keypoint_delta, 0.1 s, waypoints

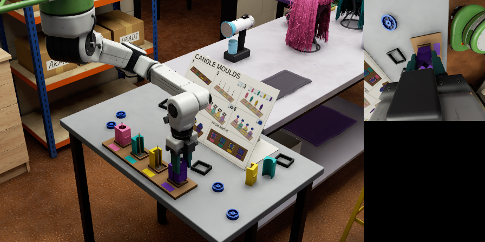R 3 994 1273, 0 100 0, -74 0 -67, 37. Base. Camera 1944, 0 54 84, 100 0 0

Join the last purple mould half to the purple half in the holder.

R501504501492501493506501506 B500500500
